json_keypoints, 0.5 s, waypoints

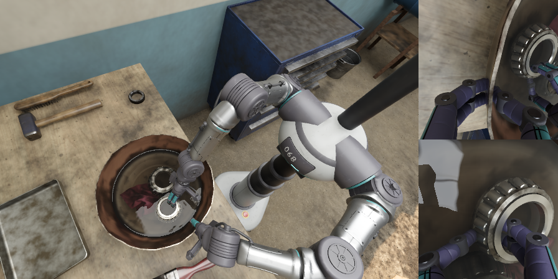R 454 -95 34, 41 22 -89, 85 27 46, 14, tips 0 -16 94, 8 9 97, -8 9 97. L 442 5 80, 9 -40 -91, 19 -89 40, 0, tips 0 5 95, 8 -3 96, -8 -4 96. Camera 505 15 710, -35 -31 -88, -84 53 14
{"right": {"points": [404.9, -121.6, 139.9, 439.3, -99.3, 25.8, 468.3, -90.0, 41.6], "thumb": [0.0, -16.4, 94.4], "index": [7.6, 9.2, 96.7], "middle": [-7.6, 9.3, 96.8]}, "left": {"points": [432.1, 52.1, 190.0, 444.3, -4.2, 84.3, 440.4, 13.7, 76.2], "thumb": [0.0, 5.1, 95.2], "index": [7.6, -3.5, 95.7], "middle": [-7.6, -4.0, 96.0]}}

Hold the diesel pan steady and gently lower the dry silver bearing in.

{"right": {"points": [404.4, -122.5, 130.6, 445.2, -98.1, 19.9, 462.1, -92.7, 29.2], "thumb": [0.0, 9.4, 80.4], "index": [7.6, -12.7, 83.7], "middle": [-7.6, -12.9, 83.7]}, "left": {"points": [431.6, 51.6, 190.5, 443.8, -4.8, 84.8, 440.0, 13.1, 76.7], "thumb": [0.0, -19.1, 75.6], "index": [7.6, 15.1, 82.9], "middle": [-7.6, 15.6, 83.1]}}
